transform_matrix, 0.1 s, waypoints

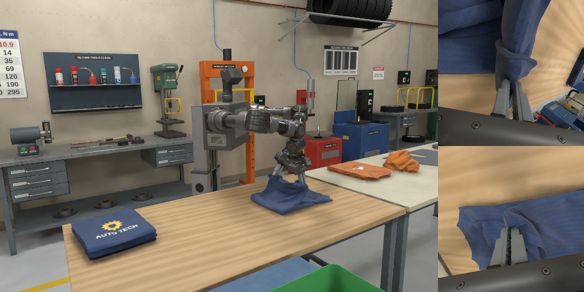R 539 -237 132, 14 20 -97, -57 -78 -24, 4. L 373 -115 129, -37 -52 -77, -45 -62 64, 7. Base. Camera 737 -1758 621, -39 90 -19, 92 39 -3
right matrix: 0.808 -0.571 0.141 0.539 -0.589 -0.784 0.196 -0.237 -0.001 -0.242 -0.970 0.132; gripper: 0.004
left matrix: 0.811 -0.450 -0.375 0.373 -0.585 -0.622 -0.520 -0.115 0.001 0.641 -0.767 0.129; gripper: 0.007
base: 0.000 0.000 0.000

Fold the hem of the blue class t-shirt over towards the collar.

right matrix: 0.830 -0.541 0.136 0.535 -0.558 -0.804 0.206 -0.249 -0.002 -0.247 -0.969 0.133; gripper: 0.003
left matrix: 0.798 -0.463 -0.386 0.370 -0.602 -0.612 -0.513 -0.124 0.001 0.642 -0.767 0.130; gripper: 0.005
base: 0.000 0.000 0.014
